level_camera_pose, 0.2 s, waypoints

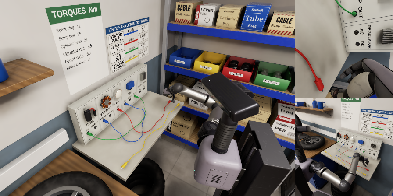R 171 740 1119, 27 85 45, -83 -3 55, 15, tips 13 20 104, 13 59 105, 5 36 63, -8 33 55. Base. Camera 810, 0 56 83, 100 -1 0
R543685530527585545417497555015t500500500i500500500m500500500r500500500 B500500500

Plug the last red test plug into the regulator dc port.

R544689531529583548414499552015i500499500r500501499
